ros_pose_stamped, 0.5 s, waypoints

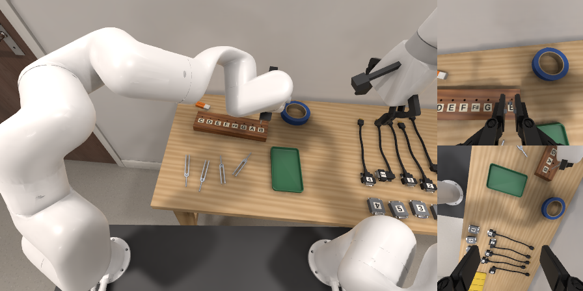R 362 -371 1095, 5 8 -100, 98 19 7, 89. L 503 -151 939, 56 -11 -82, -20 -98 0, 14. Camera -31 1 1495, 56 1 -83, 1 -100 0
right_pose: {position: {x: 0.3621, y: -0.3712, z: 1.0955}, orientation: {x: -0.635, y: -0.771, z: -0.048, w: 0.005}}
right_gripper: {position: 0.0890}
left_pose: {position: {x: 0.5033, y: -0.1508, z: 0.9391}, orientation: {x: 0.949, y: -0.096, z: 0.299, w: 0.029}}
left_gripper: {position: 0.0144}

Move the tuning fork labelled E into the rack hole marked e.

right_pose: {position: {x: 0.3621, y: -0.3711, z: 1.0955}, orientation: {x: -0.635, y: -0.771, z: -0.048, w: 0.005}}
left_pose: {position: {x: 0.5319, y: -0.0115, z: 0.9519}, orientation: {x: 0.949, y: -0.095, z: 0.298, w: 0.029}}
left_gripper: {position: 0.0000}
